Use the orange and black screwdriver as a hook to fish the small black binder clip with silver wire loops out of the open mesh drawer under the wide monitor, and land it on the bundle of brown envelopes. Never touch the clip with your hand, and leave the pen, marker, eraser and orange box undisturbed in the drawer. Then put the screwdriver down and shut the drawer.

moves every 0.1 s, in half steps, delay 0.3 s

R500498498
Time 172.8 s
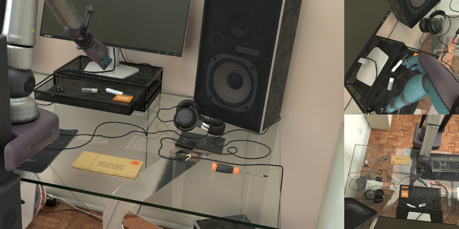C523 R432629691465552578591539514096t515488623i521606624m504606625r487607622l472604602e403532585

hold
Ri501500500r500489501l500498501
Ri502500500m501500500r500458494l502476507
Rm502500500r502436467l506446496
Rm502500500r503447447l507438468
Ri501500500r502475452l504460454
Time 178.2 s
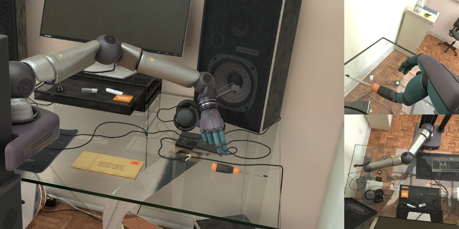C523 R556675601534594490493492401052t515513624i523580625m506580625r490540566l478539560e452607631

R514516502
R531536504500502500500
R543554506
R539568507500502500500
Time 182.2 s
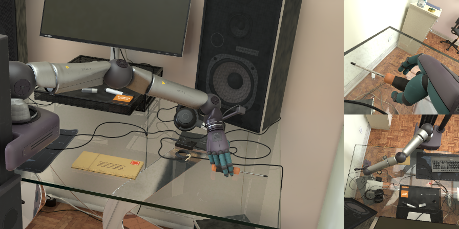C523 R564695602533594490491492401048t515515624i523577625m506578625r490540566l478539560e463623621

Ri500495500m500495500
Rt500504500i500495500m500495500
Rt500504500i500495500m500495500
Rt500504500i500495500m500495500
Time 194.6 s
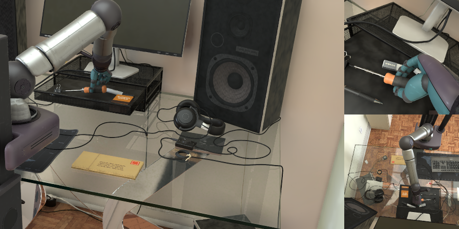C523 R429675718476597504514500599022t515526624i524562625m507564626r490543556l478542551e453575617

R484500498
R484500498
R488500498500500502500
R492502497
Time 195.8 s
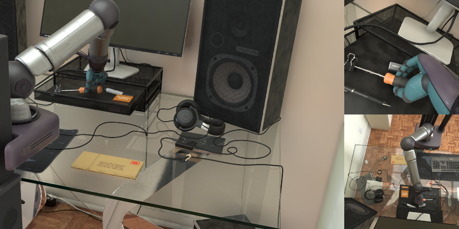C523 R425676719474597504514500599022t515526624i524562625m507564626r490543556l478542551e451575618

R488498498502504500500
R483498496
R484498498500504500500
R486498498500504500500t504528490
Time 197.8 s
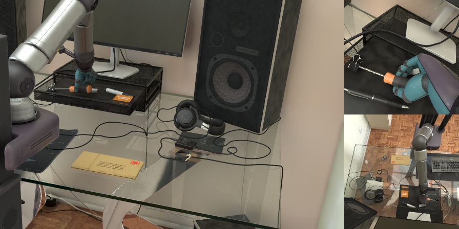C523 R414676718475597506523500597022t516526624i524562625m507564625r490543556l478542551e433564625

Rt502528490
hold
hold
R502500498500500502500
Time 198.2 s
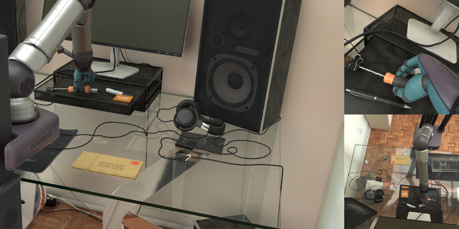C523 R413676718475597506524500597022t516526624i524562625m507564625r490543556l478542551e430564625

R504500497501500506500
R506500497504500514500
R509498495505500522500
R513492492506500529500
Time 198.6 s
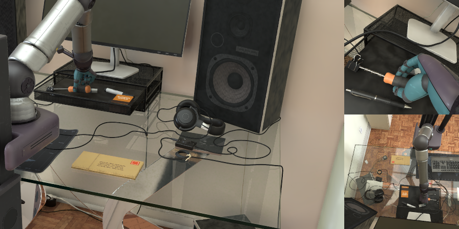C523 R413676718475597506524500597022t516526624i524562625m507564625r490543556l478542551e430564625

R517480490506500533500
R518464485508502531500
R518450483508502529500
R514446482507500523500
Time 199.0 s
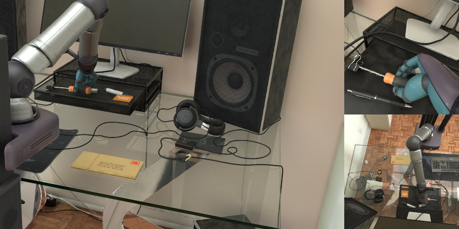C523 R414676717464593508524501597022t516526624i524562625m507564625r490543556l478542551e441569622

R512452484505500520500
R508464487504500516500
R505476491
R501486494501500506500
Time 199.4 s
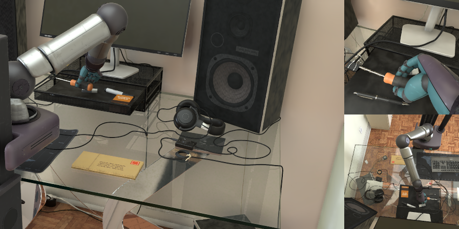C523 R416668715450586512524500597022t516526624i524562625m507564625r490543556l478542551e458577612

hold
hold
hold
R499496490
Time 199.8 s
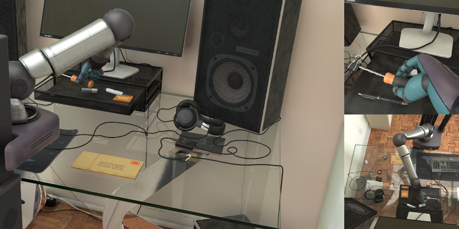C523 R417664714445583513524501597022t516526624i524562625m507564625r490543556l478542551e463580606

R495494480t501528490
R493488463
R489484445
R490480425500498500500
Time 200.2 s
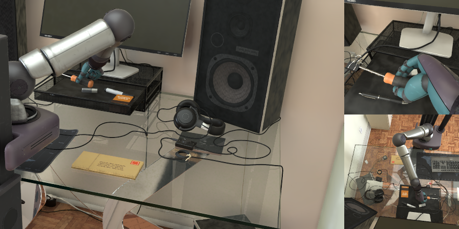C523 R417664714445583513524501597022t516526624i524562625m507564625r490543556l478542551e464580606

R494478410
R513480403
R537486402500496500500e541506398
R562496405e557536385
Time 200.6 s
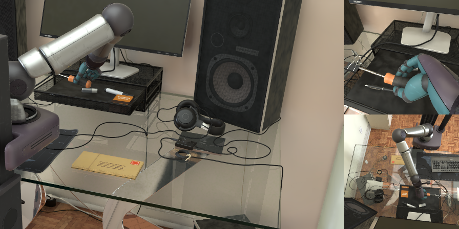C523 R415662705445583513524501597022t515526624i524562625m507564625r490543556l478542551e463575601

R581502409500494500500e564560374
R589504411500494498500e558570371
R593504413500494498500e547574371
R593504413500494498500e535574372
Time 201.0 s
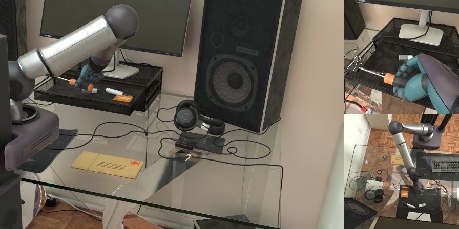C523 R422660690445583512523501597022t515526624i524562625m507564625r490543556l478542551e468573586

R593504413e524572376
R593506413500496498500e513568383
R593506411500496498500e503564389
R593506411500494498500e496560396
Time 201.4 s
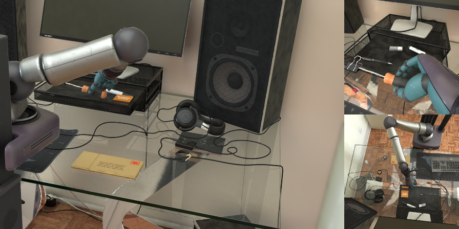C523 R437661676446584510520500598022t515526624i524562625m507564625r490543556l478542551e476583565

R593504411500494498500e491558402
R593504413500494498500e486552413
R593506413e483548421
R591508413498496498500e483546434
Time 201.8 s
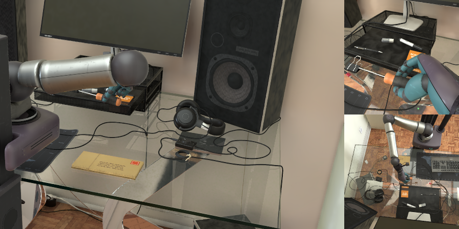C523 R452662662447584509517500598022t515526624i524562625m507564625r490543556l478542551e478594546

R589510413498494498500e482540440
R586516420
R579520425500496498500
R568524436500496498500
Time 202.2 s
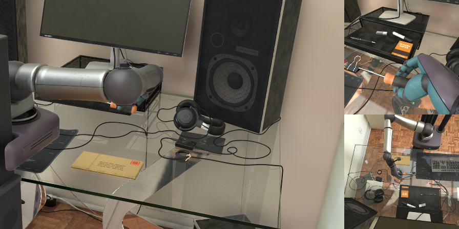C523 R468663648447585508515500599022t515526624i524562625m507564625r490543556l478542551e475602533

R557526444
R552528451500496498500
R548530453e494528485
R547532455e497530490
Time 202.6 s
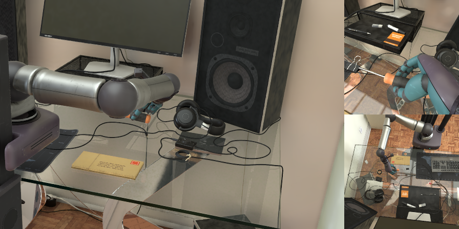C523 R481667636448585506513501599022t515526624i524562625m507564625r490543556l478542551e473608526

R545536456500498498500e497536490
R545538458t503528491
R543540458500498498500
R545542458
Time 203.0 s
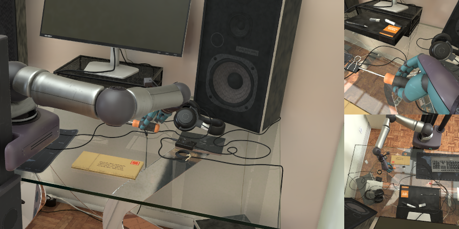C523 R489672628448585505511500599022t515526624i524562625m507564625r490543556l478542551e472612523

R543542458500496498500
R543542460
R539540462
R532532469
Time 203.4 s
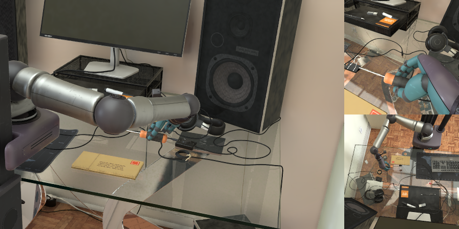C523 R497679621449586505510500599023t516526624i524562625m507564625r490543556l478542551e471617522

R521522477
R513512488
hold
hold
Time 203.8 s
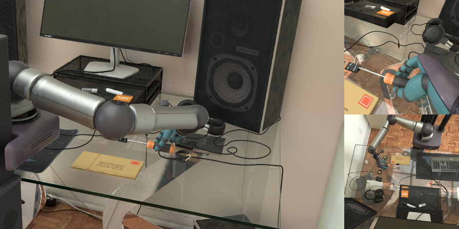C523 R503685616449586504509500600023t516526624i524562625m507564625r490543556l478542551e472621522

hold
R498498498
hold
R496500501500500498500
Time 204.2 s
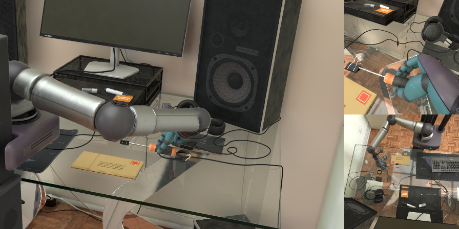C523 R504686615449586504509500600023t516526624i524562625m507564625r490543556l478542551e472622523

R492502501499498494500
R488506502498498488500
R482512500500498482500e487494478
R481512494499498480500e484500474
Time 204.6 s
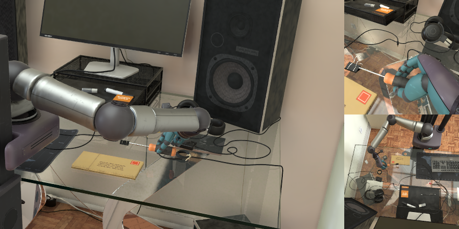C523 R504686615450586504509500600023t516526624i524562625m507564625r490543556l478542551e472622523

R482510484500500484500e482498470
R488502473501500490500e480496468
R492500467499500494500e480494470
R495498462
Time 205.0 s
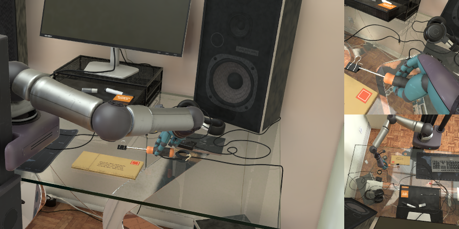C523 R502688614458591503508500600023t516526624i524562625m507564625r490543556l478542551e470621520

R495498460
R497498460500500498500
R497498462
R495500462500500498500
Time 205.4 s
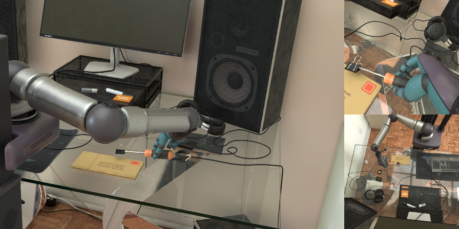C523 R501688609461592503508500600023t516526624i524562625m507564625r490543556l478542551e467621515

R495502464
R495504464500500498500
R496504466e488474483
R496506466499500496500
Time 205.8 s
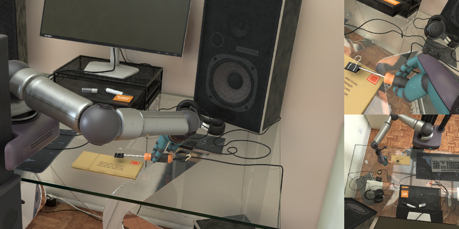C523 R501689603462593503508500600023t516526624i524562625m507564625r490543556l478542551e464620511

R496506468t503529490
R496508472
R497508478500500498500e503440508
R500510484e508444513
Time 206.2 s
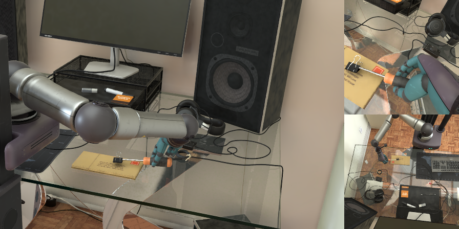C523 R500690597464593503508500600023t516526624i524562625m507564625r490543556l478542551e462617508

R501512490
R505510491500500498500
R511506494
R518502498
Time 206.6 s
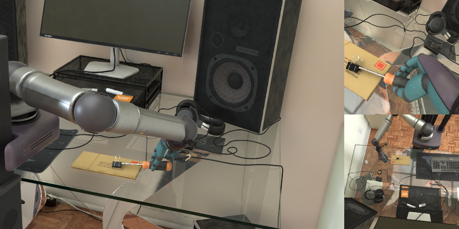C523 R500691594464593503508500600023t516526624i524562625m507564625r490543556l478542551e461611508

R518500500
R516500500
hold
hold
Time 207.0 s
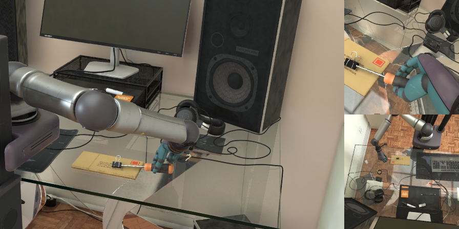C523 R502692593465594503508500600023t516526624i524562625m507564625r490543556l478542551e462610509

hold
hold
hold
hold
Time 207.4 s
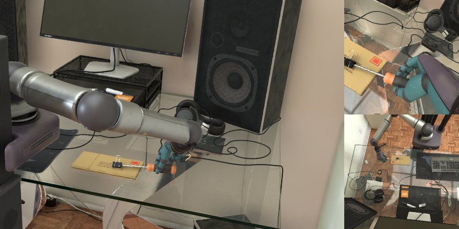C523 R504693593465594503507500600023t516526624i524562625m507564625r490543556l478542551e463611510

R496500503
hold
hold
hold
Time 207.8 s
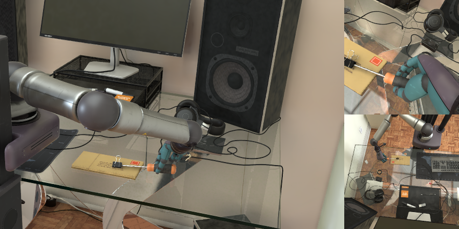C523 R504693592465594503507500600023t516526624i524562625m507564625r490543556l478542551e463611510

hold
hold
R498498500
hold
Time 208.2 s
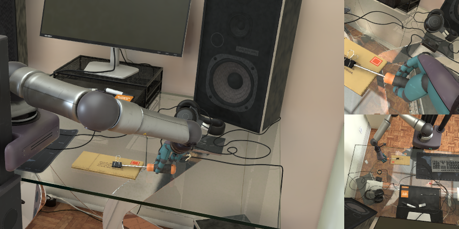C523 R504693593465594503507500600023t516526624i524562625m507564625r490543556l478542551e463611510

hold
R504498501
R510498501
R518498500
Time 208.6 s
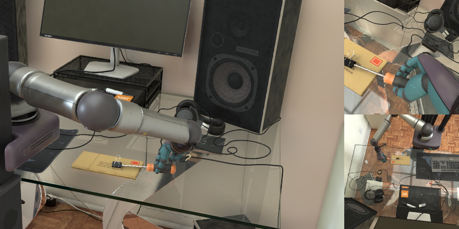C523 R504693593465594503507500600023t516526624i524562625m507564625r490543556l478542551e463610510

R524500499
R528500500
R530498500
R530490498
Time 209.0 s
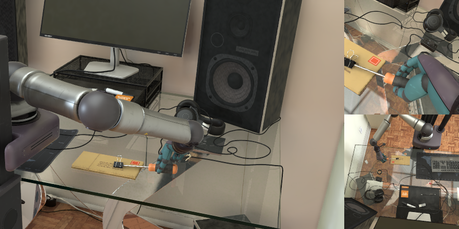C523 R506692593465594503507500600023t516526624i524562625m507564625r490543556l478542551e463611511

R528482498
R524474499500500498500
R522470499
R518474500
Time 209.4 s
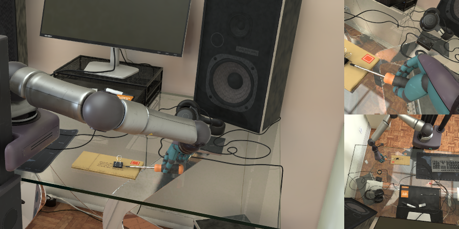C523 R511692592465594503508500600023t516526624i524562625m507564625r490543556l478542551e465612513

R512480500
R506488501
hold
hold
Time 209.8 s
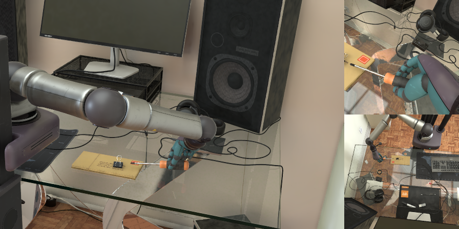C523 R515688592466594503508500600023t516526624i524562625m507564625r490543556l478542551e466610515

hold
R494490503
R491478507
R482462515502502500500
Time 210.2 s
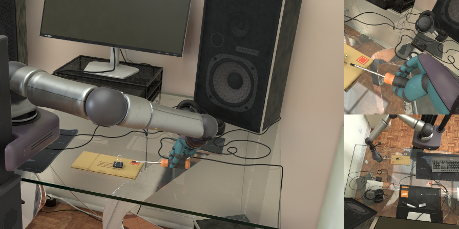C523 R515687592466594503508500600023t516526624i524562625m507564625r490543556l478542551e467610515

R473454526504504499500
R455460540e486476486
R441472556504506501500
R427484570504506501500
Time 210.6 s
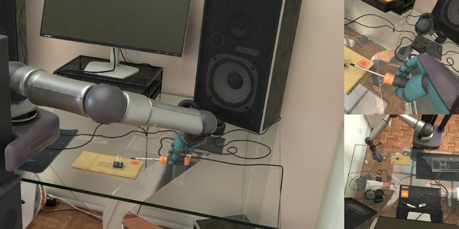C523 R514683594466594503508499600023t516526624i524562625m507564625r490543556l478542551e466608515

R421492577506506501500
R418496580
R418500580506506499500
R418504578e506488511
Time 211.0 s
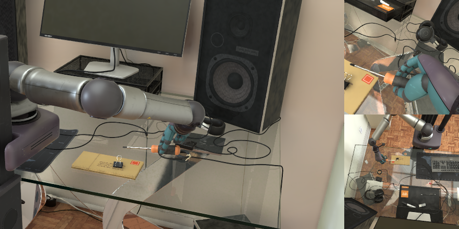C523 R505679603466594506511497599023t516526624i524562625m507564625r490543556l478542551e464604513

R421510573504506499500
R432522564504504499500
R444536552504504501500
R457550542504504501500
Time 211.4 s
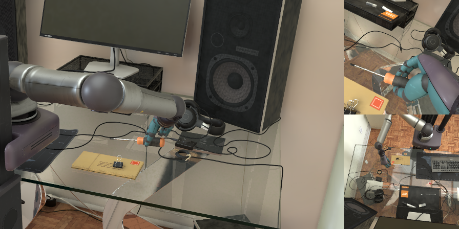C523 R492679616466594510514495599023t516526624i524562625m507564625r490543556l478542551e464600514

R464558533
R473556524502502500500
R480546517
R489536508
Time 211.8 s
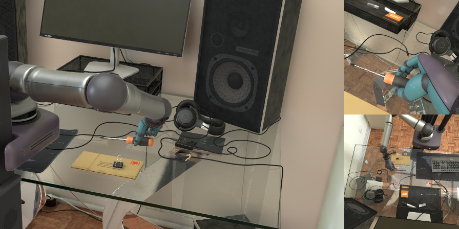C523 R483685624466593512516493598023t516526624i524562625m507564625r490543556l478542551e467601517

R494528503
R498518500
hold
hold
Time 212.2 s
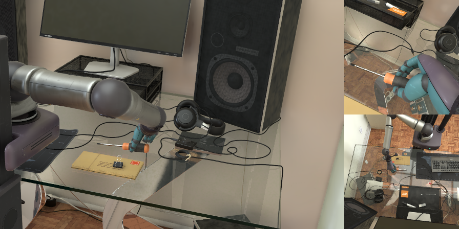C523 R480693627466593513516492598023t516526624i524562625m507564625r490543556l478542551e469606520

hold
hold
Rt502515496i499493498m499493497
Rt499500500i500499500m500499500
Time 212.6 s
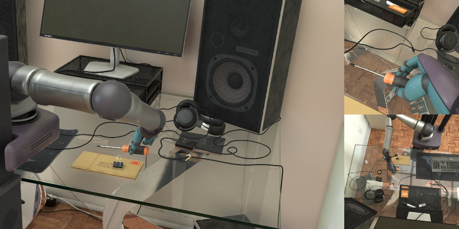C523 R480695627466593513516492598023t516526624i524562625m507564625r490543556l478542551e470607520

Rt500498500i500502500m500502500
Rt500496500i500504500m500504500
Rt500492499i500513499m500511499r500499502l500499501
Rt500487499i500517499m500515499r500500504l501498505
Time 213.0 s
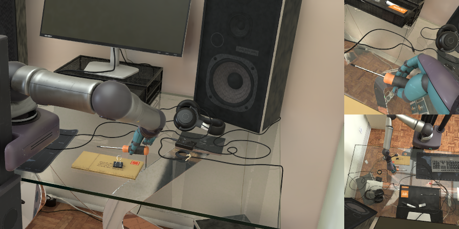C523 R480695627466593513516492598025t516524625i524562626m507565626r490543556l478542551e470607520

Rt499492500i500513500m500511500r500499505l500499504
R498500500t499497500r500497505l501498504
Rr500497504l501499504
Rm499500500r500498503l501499504
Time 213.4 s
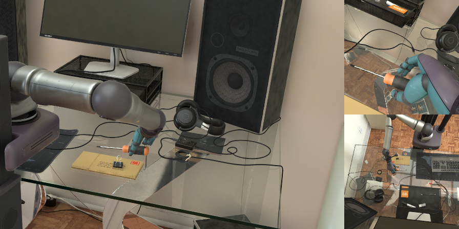C523 R480695627466593513516492598048t516514624i524576625m507577625r490543559l478540553e470607520

Rr500501503
Rr500500502
Rr500500502l500500501
Rr500500501
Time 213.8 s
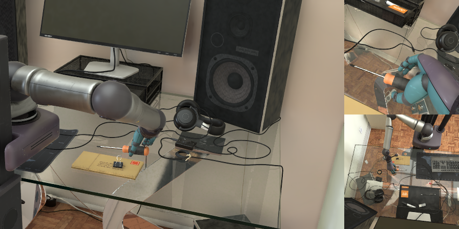C523 R480695627466593513516492598052t515513624i524580625m506580625r490540564l479539558e470607520

R498492500
R498482500
R498464500
R496444501
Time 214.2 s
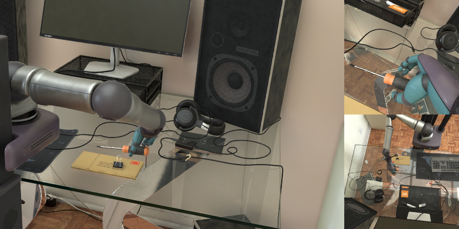C523 R480695627466593513516492598052t515513624i524580625m506580625r490540566l478539559e470607520

R487432506502504500500
R470434514506510499500
R443442530510520499500
R415452546516532498500
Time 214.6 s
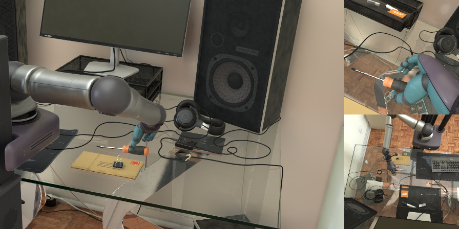C523 R480689627466593513517492598052t515513624i524580625m506580625r490540566l478539559e469604520

R393460559520538497500
R380464566522542499500
R376470567524544499500
R378478567524544497500
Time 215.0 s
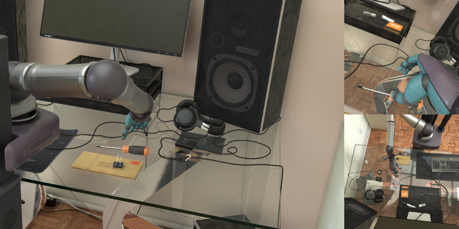C523 R471680632469592522528486595052t515513624i524580625m506580625r490540566l478539559e466594519

R381488564524546495500
R385498564521544493500
R387508561519544491500
R387516561519544489500e562634724
